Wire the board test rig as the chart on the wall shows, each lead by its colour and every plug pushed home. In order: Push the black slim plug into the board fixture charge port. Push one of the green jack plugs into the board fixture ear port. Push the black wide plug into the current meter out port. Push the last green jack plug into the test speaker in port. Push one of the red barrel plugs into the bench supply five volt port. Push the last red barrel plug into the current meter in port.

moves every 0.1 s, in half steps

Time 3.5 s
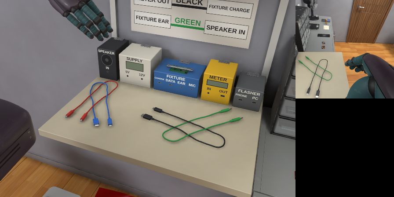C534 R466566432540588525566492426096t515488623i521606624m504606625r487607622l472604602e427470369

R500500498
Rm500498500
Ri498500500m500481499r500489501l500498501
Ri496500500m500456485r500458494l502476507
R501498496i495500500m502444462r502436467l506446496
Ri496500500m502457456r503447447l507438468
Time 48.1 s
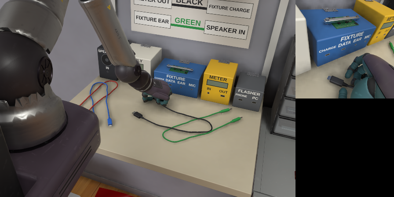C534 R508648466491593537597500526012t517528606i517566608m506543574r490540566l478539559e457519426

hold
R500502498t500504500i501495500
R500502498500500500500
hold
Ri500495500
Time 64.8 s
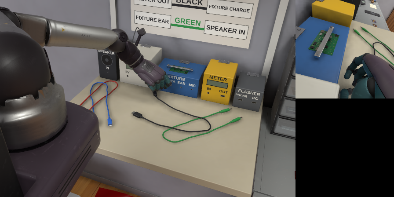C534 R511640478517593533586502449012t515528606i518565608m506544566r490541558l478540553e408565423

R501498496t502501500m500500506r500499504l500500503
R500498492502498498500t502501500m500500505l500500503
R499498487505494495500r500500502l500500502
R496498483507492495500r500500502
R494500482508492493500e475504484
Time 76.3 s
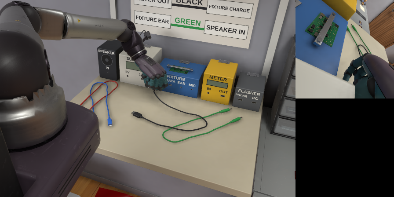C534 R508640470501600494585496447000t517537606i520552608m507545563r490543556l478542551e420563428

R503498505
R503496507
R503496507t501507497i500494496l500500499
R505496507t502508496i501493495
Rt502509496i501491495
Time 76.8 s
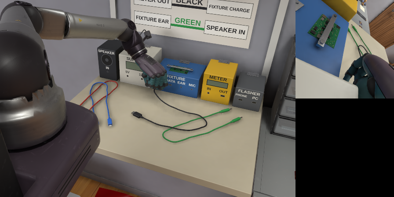C534 R508640471501600493585495447000t516538606i519553608m507545563r490543556l478542551e421564429

Rt503510495i502490494
Rt503511494i500489493
hold
Rt503512493
Ri502488492
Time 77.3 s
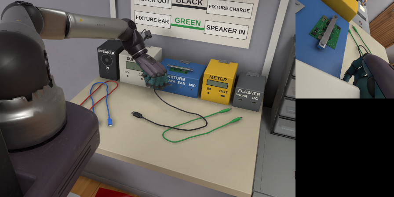C534 R509640472501600494585495447000t515538606i519552609m507545563r490543556l478542551e421564429

hold
R502498502
R503498505e506508501
R505498507500500500500
R504498509498500498500
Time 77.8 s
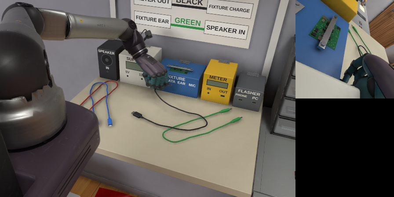C534 R509640472501600493584495447000t515539606i520552609m507545563r490543556l478542551e422564429

R504496511497500495500
R503496513497498495500
R503496515
R503496515502498502500
R503498515505500507500
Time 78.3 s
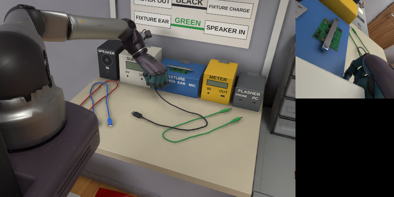C534 R509639473503600492584493447000t514539606i520553609m507545563r490543556l478542551e423566429

R504498511508500512500
R506496511510500512500
R506496511508498510500t505510494i502489493
R505498513t504507496i501492495l501500501
R505498515498498498500t504504498i501494497m500499502r500500502l501499502
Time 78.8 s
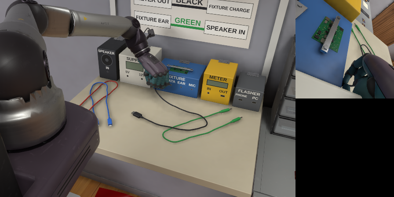C534 R509640473497600496584501446000t513539606i519553609m507545563r490543556l478542551e424562430

R503496515497498493500m500499504r500499503l501499503
R503496513497498493500
Rt505506497i502493495m500500503r500499502l500499502
hold
Rt504507496i501491494
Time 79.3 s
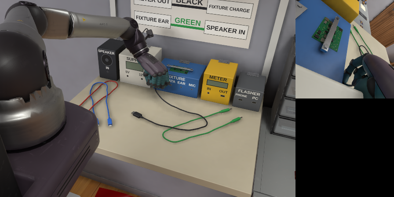C534 R509640473500600494584497446000t515538607i521554610m507544567r490541560l478540554e424564430

hold
Rt504508495i501490493m500500499r500501499l501501499
R503498503500500500500
R501500494t505509495i502489493m500500498l500501499
R499500494t504505497i501495495m500500501r500499501l500500501
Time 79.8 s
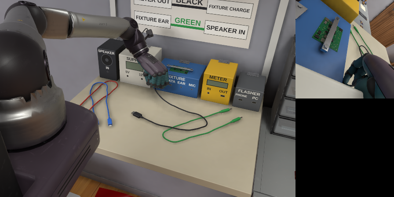C534 R509640473500600494584497446000t514539606i520553609m507544566r490542559l479541553e423564430

R501500494500500502500t504497499i500504498m500500502r500498503l501498503
Rt503492500i498511499m499499508r500499503l500499503
Rt503490502i499512500
Rt503491502r500500502l500500502
Rt502494501i499503500r500500502
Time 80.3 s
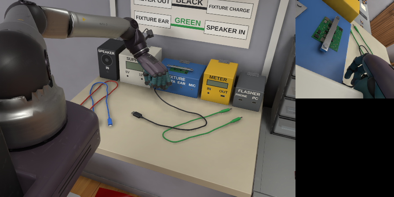C534 R509640473499600494584497446011t518528607i518565608m506543574r490541563l478540557e423563430

Rt501498500l500500502
R501494496t500501499r500500502l500500502
R498478489502500498500t499502499r500500502
R494458480505500497500
R493438464517502489500e437472478
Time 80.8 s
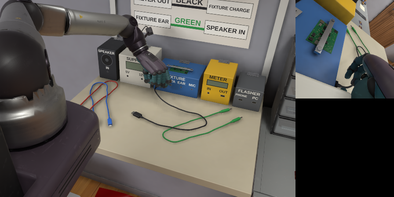C534 R509636471501600496584497446011t517529606i517565608m506543574r490541565l478539559e421561429

R497430448530504482500t500501500e413472465
R518444443543510472500r500499501
R542464446548516467500
R570484451548524465500
R587494455546528465500
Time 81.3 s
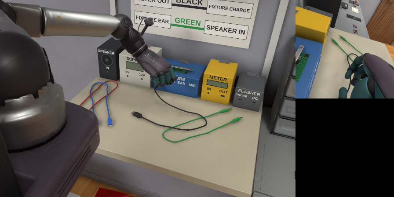C534 R516627462522594524578498437010t518529606i517565608m506543574r490540566l478539559e406560423

R599496456540532466500e514562501
R608498453533536470500e535568509
R614502455523538476500e557564518
R618510454515538487500e582550528
R617520458504538499500
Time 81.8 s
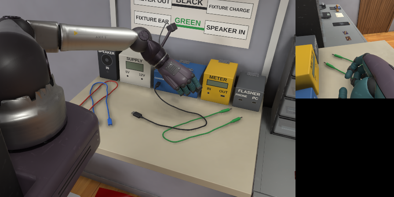C534 R540627453546583532558499419010t518529606i517565608m506543574r490540566l478539559e415571425

R617530459496536511500
R609544466489532522500
R598554474486526528500
R572556487488516526500
R546550497492508521500
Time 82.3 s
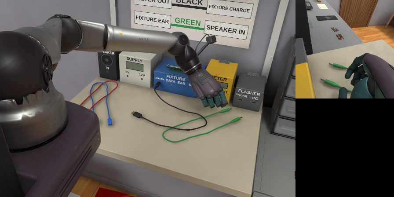C534 R560637447538591517541500409010t518529606i517565608m506543574r490540566l478539559e444573432

R520534500495502513500
hold
hold
R500500498500500500500
hold
hold
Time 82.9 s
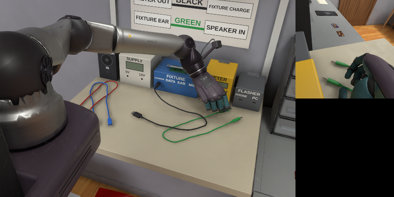C534 R562641447534593515541500409010t518529606i517565608m506543574r490540566l478539559e450573432

R514508501
R528516502500502500500e536518495
R534526503e544524493
R528530504e537526491
R516528501
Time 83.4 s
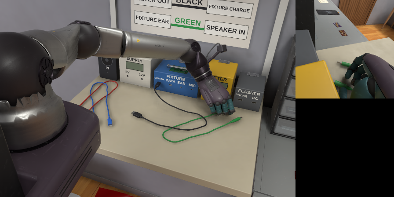C534 R567645448534593515540500408010t518529606i517565608m506543574r490540566l478539559e456576431

R508524500
hold
hold
R500502498
Rt500504500i501495500
hold
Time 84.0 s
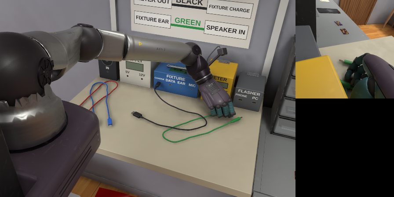C534 R567648448534593515540500408007t518531606i518563608m506543574r490540566l478539559e458578430

hold
Ri500495500
Rt499502500i500495500
Rt499498500
Rt500496500i501495500
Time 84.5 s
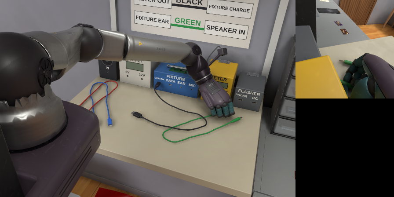C534 R567648448534593515540500408002t518533606i519557608m506543574r490540566l478539559e458578430

Ri501495500
hold
Rt500502500i500499499
Rt501509497i501494496m500500498r500500498l501500498
Rt501515494i502490492m501500497r500500497
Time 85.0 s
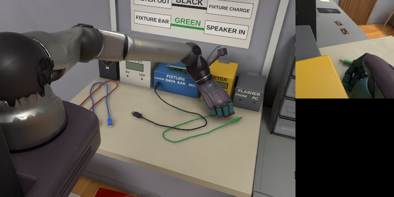C534 R567648448534593515540500408000t518533605i519553607m506543573r490540566l479539558e458578430

R500498498t501514493i502488492l501500497
R499492496t500511494i502489492m500500497r500500497
R497482493t501512493i503487491m500500497r500500497l500500498
R498470489t500508496i502490494m500500497r500500497l500500498
R497460487t500503498i501494497m500500497r500500497l500500498
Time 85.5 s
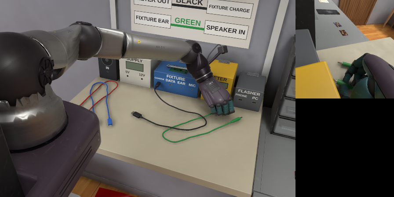C534 R567645447534593515540500408000t518535606i519554608m507543568r491540561l479540555e457577431

R495454487m500500497r500500497l500501498
R494456489i501494496m500500497l500501498
R496466489m500500497r500501497l500501498
R497478493
R499488496
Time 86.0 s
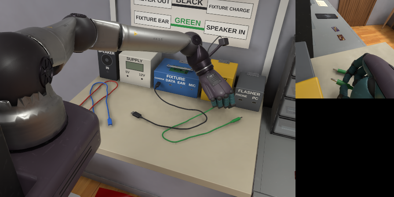C534 R566638446534593515540500408000t518535606i519554608m507543564r491540557l479541552e454572432

Rm500501499r499501499l500501499
hold
hold
R483490503500490500500t499503497m500501499r500502499
R466482507500480500500
R442474514498468502500e420480501
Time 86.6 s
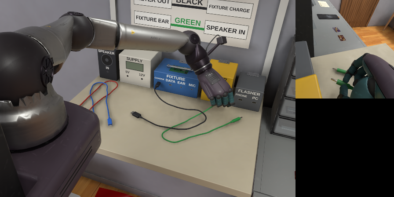C534 R564636446533593516544500410000t518535606i519554608m507545563r490542556l478542551e451570433

R429470518498460502500e408474499
R420474520498456502500e399472493
R418480521498454502500t499504498
R416490521498454502500t500505497i502492495
R418498521497454503500t499504498i501493496
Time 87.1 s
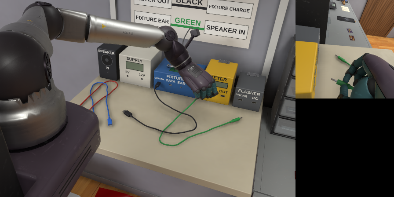C534 R548632451526594524570499428000t518535606i519554608m507545563r490543556l478542551e431564432

R418506521497454503500t500505497i502492495
R420512522498452502500t500504497i501493495
R421520524498454502500t499503497i501494496e444460484
R427528525498458502500t499504497i500493496e460470485
R453536531498470502500t500503497i501494496e481492494
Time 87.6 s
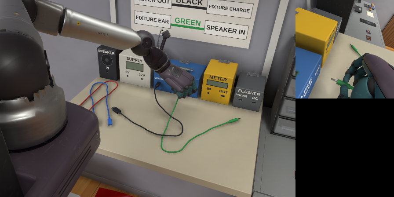C534 R530635457515594529589499455000t518535606i519554608m507545563r490543556l478542551e418554428

R479538530500482500500t500503498
R497528522500492500500
R502516509
hold
R502500498
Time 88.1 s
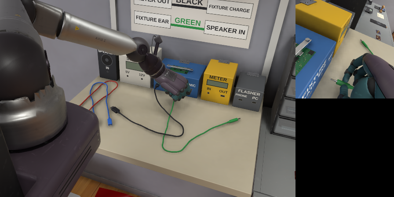C534 R527640462513595530593499463000t518535606i520554608m507545563r490543556l478542551e418556428

hold
hold
R504498501498504502500
R503496503495508503500
R505496505495510505500
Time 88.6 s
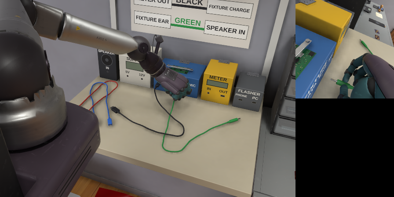C534 R528640462512595528592500460000t518535606i520554608m507545563r490543556l478542551e418557428

R505496505495510505500
hold
hold
hold
hold
R501500506
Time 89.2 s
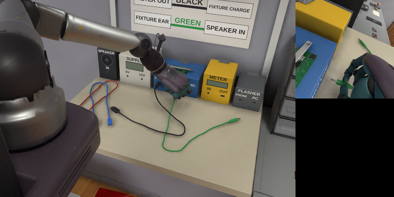C534 R528640463512596526590500457000t518535606i520554608m507545563r490543556l478542551e419559429

R504502511498500500500
R505502515
R505500513
R506498511
R505498507
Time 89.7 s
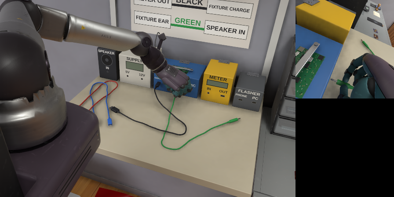C534 R529640466512596525590500457000t518535606i520554608m507545563r490543556l478542551e420561429

R505498505
R505500505
R507500508500502500500
R506500509500504500500
hold
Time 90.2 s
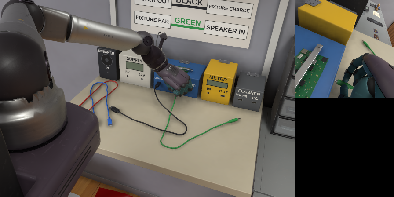C534 R530640467512596524590500456000t517535606i520554608m507545563r490543556l478542551e422562429

Rt501505497i501492496
Rt501506496i501491495
R502498502t501508495i501490494
Rt502510494i501488492
Rt502511493i501487491
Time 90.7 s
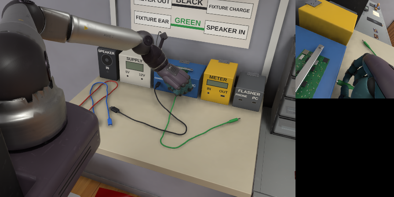C534 R530640468512596524589500455000t516535606i519554608m507545563r490543556l478542551e422562429

Rt503512493
hold
R504498501t503514492i503485489e502506500
R503498503502498500500t503514491i503484488e502504500
R505496505502496500500t503517490i503481488
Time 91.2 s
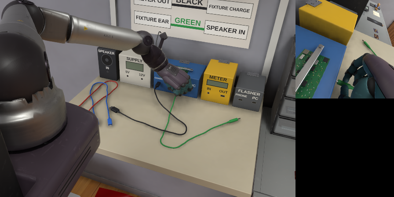C534 R530640468512596525590500456000t517535606i519554608m507545563r490543556l478542551e422563429

R505496507502494500500
R505496507
R504496509500496500500
R504496511
R503498513
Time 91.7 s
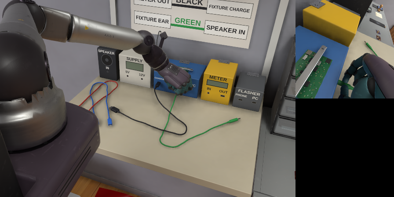C534 R530640469511596525591500458000t516535606i519553609m507545563r490543556l478542551e422562430

R503498513
R505498515
R506496518
R506498520
R506498520
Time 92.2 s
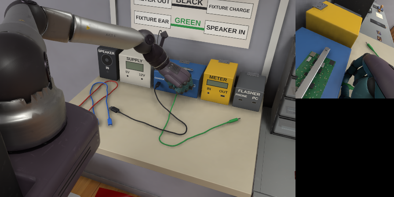C534 R531640470512596525591500458000t515535606i519553609m507545563r490543556l478542551e424562430

R505498515
hold
hold
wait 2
R503500507
R500500500500500500500t504513493i503486490
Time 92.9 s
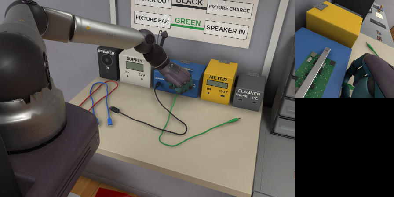C534 R531640471512596525591500458000t515535606i519553609m507545563r490543556l478542551e424563430

R500500498t501505498i501495497
Rt500499500i500501500
Rt500497500i500503500
Rt500494500i500505500
R500500498t501492500i499511499m500499505r500500503l501498502
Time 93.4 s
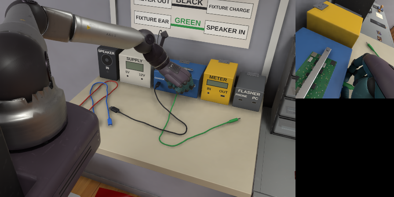C534 R531640471512596525591500458005t515531606i519557609m507545563r490543556l478542551e424562430

Rt502495501i499511499m500499506r500499504l501497503
Rt502501501i499506499m500500506r500498507l500498506
R499494496t502503500i499500499m500500506r500499504l500499504
R496476489502500498500m500500505r500501504
R492454478507500497500i500498500m500499505r500500502l501500502
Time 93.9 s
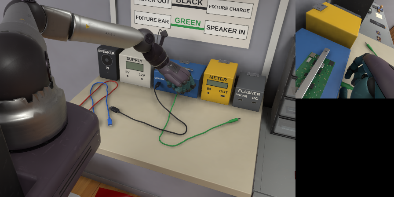C534 R530638470512596525591500458009t517530606i518564608m507544572r490542563l478539557e423562430

R482436459522494492500m500500502r500500502
R470432447534488487500m500500501e444396476
R472450449534484487500r500499501l500500502e467390481
R477472462522486490500r500499501e495402487
R485490483515486495500e522412494
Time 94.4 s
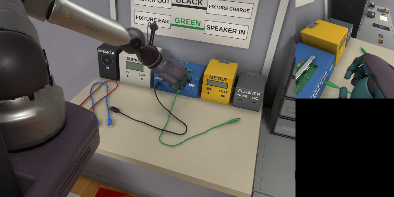C534 R525627463515589544594500466008t517531606i518564608m507544574r490541565l479539560e416542426

R490498490513488497500r500500501e535422497
R492502482e513466499
R493502476507492495500e464542494
R490500481507490495500e427608487
R488496489511488496500e426620482
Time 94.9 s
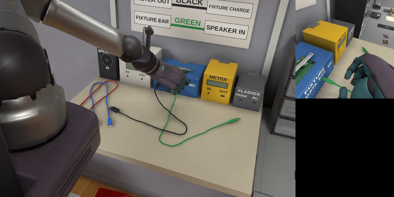C534 R523628460514585550596500473008t517531606i518563608m507544574r490541566l479539560e414541425

R485492493513484497500
R477496483521474498500
R467498473527462498500
R452496465529448498500e461670445
R457490472523452497500e486612462
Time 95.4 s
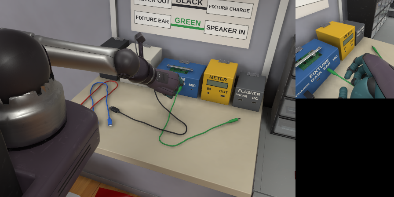C534 R516627456502576565600501496008t517531606i518563608m507544574r490541566l479539560e401572417

R473492482513466499500
hold
R499498496502496500500
hold
hold
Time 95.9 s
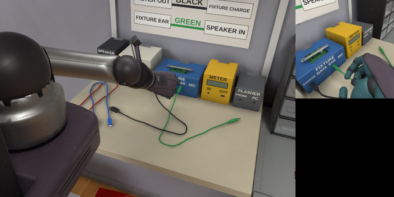C534 R513626455496574567600500507008t517531606i518563608m507544574r490541566l479539560e400579415

hold
hold
R490500492494488501500t500501501i500499500e505494505
R477498485488474499500t500502500i500498499l500500499e507494508
R462496476480458496500t500500501i500499500e510496508
R453496472477448493500t500501500e512490511
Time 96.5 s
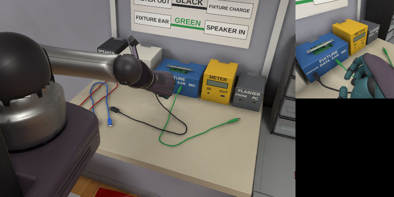C534 R508626453487579560598499522007t517532607i518562608m507544574r490541566l479539559e401579416

R447496468473442492500e510488512
R444496468471440490500l500500501e507502504
R442498467472438486500e503512497
R440504467475438484500t500499500e497506495
R440514467477438483500t500499500e491502494
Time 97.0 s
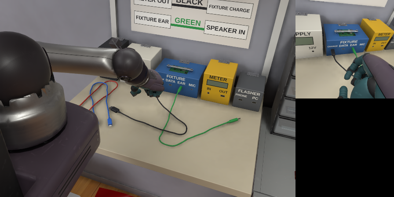C534 R495627445474590534579499561006t517532607i518563608m507544574r490541566l478539560e402579416

R439526469477438481500e485488495
R438544473478442477500e472484486
R439558479481450475500e463474480
R451562490484466478500e458474477
R465556499488482481500e461486471
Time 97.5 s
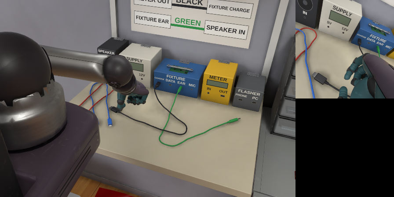C534 R483637441481597512552500585007t517531607i518563608m507544574r490541566l478539560e396575413

R481536502492494488500e472494478
hold
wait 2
R502500498
hold
R497506503
